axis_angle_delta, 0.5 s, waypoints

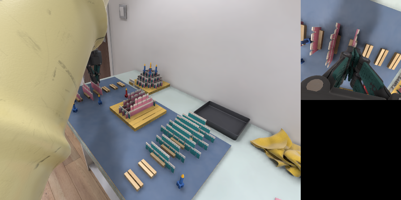R 858 152 893, -1 0 -100, 85 -53 -1, 1. Camera 232 -288 1229, 83 18 -53, 25 -97 6

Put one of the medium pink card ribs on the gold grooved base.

position: 0.0 0.0 6.1; gripper: 0.0
